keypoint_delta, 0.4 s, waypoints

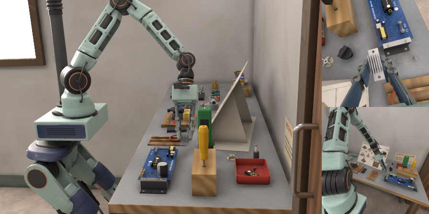R 64 487 1314, -7 86 -50, -99 0 14, 28. Base. Camera 556, -1 28 96, 100 5 0

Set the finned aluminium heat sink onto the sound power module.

R474461457490500501507500499 B500500500
